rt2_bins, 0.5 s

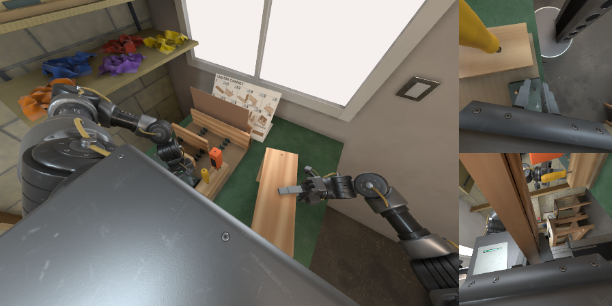R 355 -2 269, -63 78 0, 0 1 -100, 15. L 244 364 83, -11 -29 -95, -93 36 0, 22. Base. Head 34 55. Camera 110 40 761, 47 32 -82, 56 -83 0

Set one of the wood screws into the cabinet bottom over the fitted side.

0 128 128 119 128 128 128 255 128 128 128 128 128 128 204 128 128 128 128 128
